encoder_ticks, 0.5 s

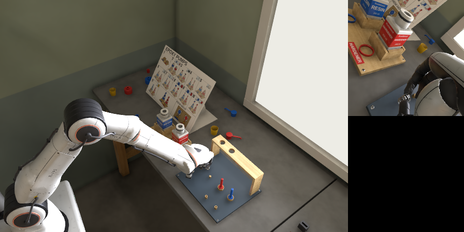R joints 7 35 105 62 34 -116, 687 45 845, 4 3 -100, 77 64 5, 4, tips 25 47 153, 26 82 156, 9 61 100, -14 57 89, -30 56 81. Torso joints 525. Base. Camera 241 -658 1942, 33 65 -68, 89 -46 -1
2128,2441,3239,2748,2440,733,4,25,47,153,26,82,156,9,61,100,-14,57,89,-30,56,81,525,0,0,2048

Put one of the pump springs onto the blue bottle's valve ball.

2052,2292,3260,2560,2392,1097,0,25,52,153,27,77,154,9,61,93,-14,58,82,-30,58,75,525,0,0,2048
